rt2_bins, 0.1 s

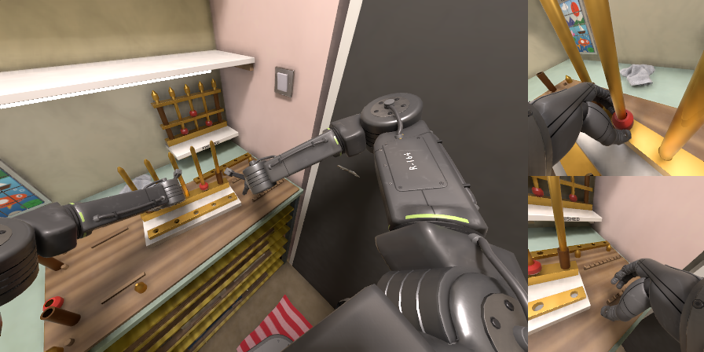R 549 -191 142, 29 28 -92, 71 -70 1, 40, tips 13 13 105, 20 66 105, 5 66 105, -8 34 55, -18 33 49. L 679 86 84, 46 -21 -86, -44 -90 -2, 37, tips 13 -13 104, 20 -63 105, 5 -62 106, -8 -36 47, -18 -35 42. Base. Camera 129 -40 594, 66 -34 -67, -46 -89 0

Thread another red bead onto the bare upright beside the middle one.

0 133 130 126 126 129 142 127 128 128 128 128 128 128 128 128 128 128 128 128 128 128 128 118 132 131 129 128 124 119 128 128 128 128 128 128 128 128 128 128 129 129 128 128 129 128 128 128
